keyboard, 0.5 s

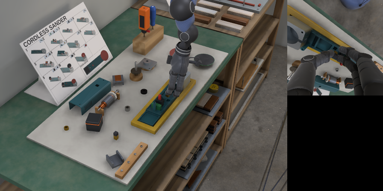R 109 1061 1339, -19 98 -3, 1 -3 -100, 8, tips 0 -14 177, 15 20 178, -15 14 178. Base. Camera 1158, 0 63 77, 100 0 0

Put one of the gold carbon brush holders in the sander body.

> d3 f9 x8
